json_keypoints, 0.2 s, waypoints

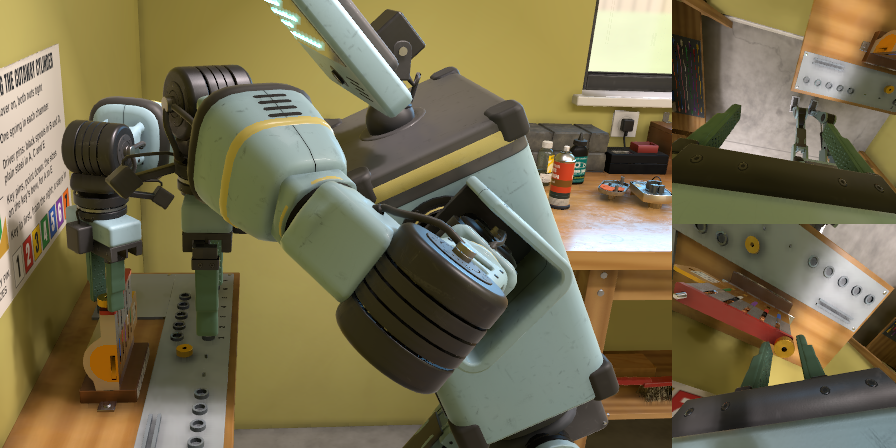R 505 82 161, 1 1 -100, -66 75 0, 33. L 352 307 267, 1 0 -100, 0 -100 0, 110. Base. Camera 310 1020 608, -12 -93 -34, -99 11 4
{"right": {"points": [504.0, 81.1, 281.4, 523.1, 62.3, 161.4, 487.6, 102.2, 161.4]}, "left": {"points": [350.7, 306.5, 386.9, 351.7, 241.7, 266.8, 351.5, 371.7, 267.0]}, "base": [0.0, 0.0, 0.000]}

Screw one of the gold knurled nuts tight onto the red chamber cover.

{"right": {"points": [504.0, 81.1, 281.3, 512.1, 74.5, 161.3, 498.7, 89.8, 161.3]}, "left": {"points": [351.0, 306.4, 386.9, 352.0, 241.5, 266.8, 351.8, 371.5, 267.0]}, "base": [0.0, -0.1, 0.000]}
